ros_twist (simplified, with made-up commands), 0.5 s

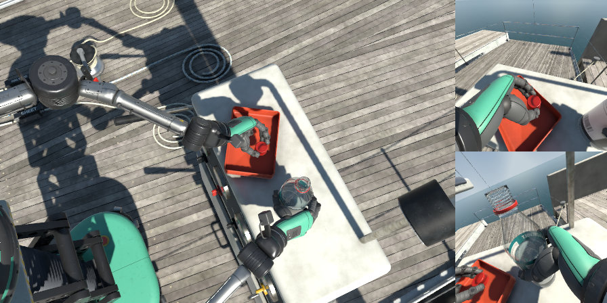R 723 -130 96, 35 75 -56, 91 -42 1, 61, tips 16 5 124, 21 79 125, 4 81 125, -12 83 121, -28 78 110. L 706 30 73, 33 -47 -82, -81 -58 0, 27, tips 15 -26 124, 23 -69 125, 6 -68 125, -10 -43 56, -22 -42 51. Camera 471 -287 1065, 14 32 -94, 91 -41 0

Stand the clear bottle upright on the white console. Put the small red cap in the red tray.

right_twist: {linear: {x: -0.001, y: -0.002, z: 0.001}, angular: {x: 0.00, y: 0.00, z: 0.00}}
right_gripper: {position: 0.064}
right_thumb: {thumb_x: 0.001, thumb_y: -0.062, thumb_z: 0.004}
right_index: {index_x: 0.001, index_y: 0.037, index_z: 0.006}
right_middle: {middle_x: 0.000, middle_y: 0.026, middle_z: 0.006}
right_ring: {ring_x: -0.001, ring_y: 0.012, ring_z: 0.001}
right_little: {little_x: -0.001, little_y: 0.006, little_z: 0.000}
left_twist: {linear: {x: -0.015, y: -0.004, z: -0.064}, angular: {x: 0.00, y: 0.00, z: 0.00}}
left_gripper: {position: 0.012}
left_thumb: {thumb_x: 0.000, thumb_y: 0.000, thumb_z: 0.000}
left_index: {index_x: 0.000, index_y: 0.000, index_z: 0.000}
left_middle: {middle_x: 0.000, middle_y: 0.000, middle_z: 0.000}
left_ring: {ring_x: 0.000, ring_y: 0.000, ring_z: 0.000}
left_little: {little_x: 0.000, little_y: 0.000, little_z: 0.000}
